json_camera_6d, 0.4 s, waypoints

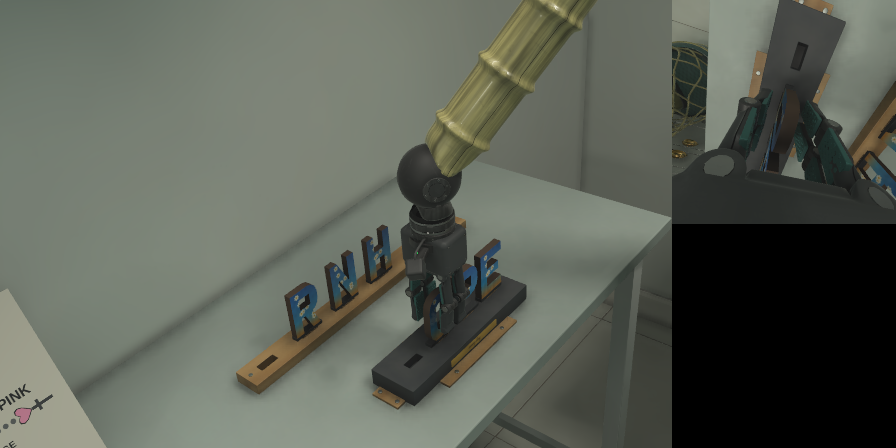R 154 127 1185, 12 83 54, -73 -29 62, 40. Camera 1704, -12 -84 -54
{"arm": {"position": [0.154, 0.127, 1.185], "rotation": [-0.674, 0.469, -0.571, -0.728, -0.293, 0.619], "gripper": 0.040}}

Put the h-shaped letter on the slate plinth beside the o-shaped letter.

{"arm": {"position": [0.144, 0.080, 1.161], "rotation": [-0.674, 0.468, -0.571, -0.729, -0.293, 0.619], "gripper": 0.040}}
